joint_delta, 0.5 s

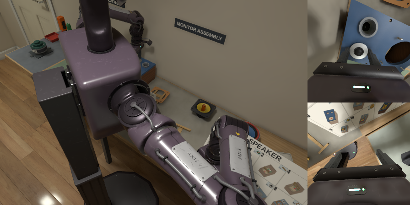R joints 108 83 -128 133 -74 -11 138, 301 -313 192, 0 0 -100, 0 -100 0, 110. L joints 96 78 -125 76 -62 8 -141, 402 567 137, 0 0 -100, -77 -64 0, 56. Torso joints 870. Base. Camera -76 -562 979, 33 62 -71, 89 -46 2

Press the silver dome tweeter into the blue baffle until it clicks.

R501503501503498499501500 L503507503508496494500512 B500500500
